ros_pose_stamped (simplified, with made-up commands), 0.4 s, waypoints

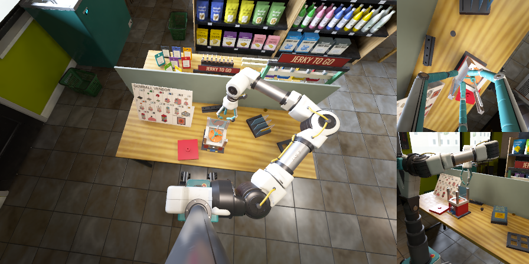R 490 -154 294, -2 2 -100, -99 11 2, 28, tips 0 -20 199, 17 10 199, -17 11 199. Base. Camera 58 -4 1126, 36 1 -93, 3 -100 0
pose: {position: {x: 0.4904, y: -0.1541, z: 0.2937}, orientation: {x: -0.667, y: 0.745, z: 0.013, w: 0.002}}
gripper: {position: 0.0278}
thumb: {thumb_x: 0.0000, thumb_y: -0.0204, thumb_z: 0.1989}
index: {index_x: 0.0173, index_y: 0.0102, index_z: 0.1995}
middle: {middle_x: -0.0174, middle_y: 0.0105, middle_z: 0.1991}
base: {forward: 0.0000, left: 0.0000, turn_left: 0.000}

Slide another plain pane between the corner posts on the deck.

pose: {position: {x: 0.5314, y: -0.2985, z: 0.2501}, orientation: {x: -0.750, y: 0.661, z: 0.007, w: 0.001}}
thumb: {thumb_x: 0.0000, thumb_y: -0.0203, thumb_z: 0.1990}
index: {index_x: 0.0180, index_y: 0.0104, index_z: 0.1999}
middle: {middle_x: -0.0176, middle_y: 0.0105, middle_z: 0.1991}
base: {forward: -0.0001, left: 0.0000, turn_left: 0.000}
